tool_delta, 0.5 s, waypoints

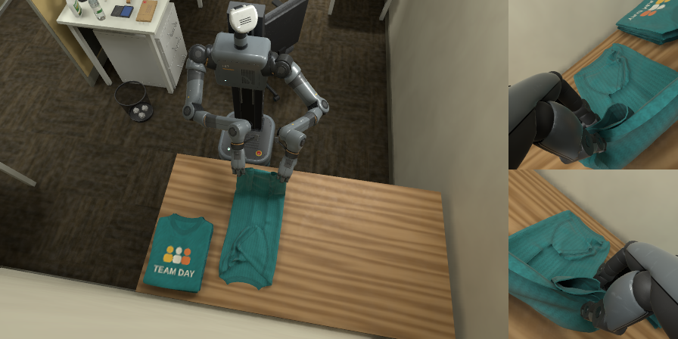R -61 1361 611, 5 99 -10, -8 -9 -99, 1, tips 17 38 123, 24 55 124, 6 56 124, -13 51 121. L 127 1364 579, -10 99 -7, 28 10 96, 0, tips 16 -35 124, 24 -51 125, 6 -52 125, -13 -48 122. Base. Camera 1557, 0 91 41, 100 0 0

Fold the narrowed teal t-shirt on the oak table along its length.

R500505496500500500499t501513496i499491497m500495499r500499500 L499494496500500501499t506462482i498522489m500512494r500501500 B500500500
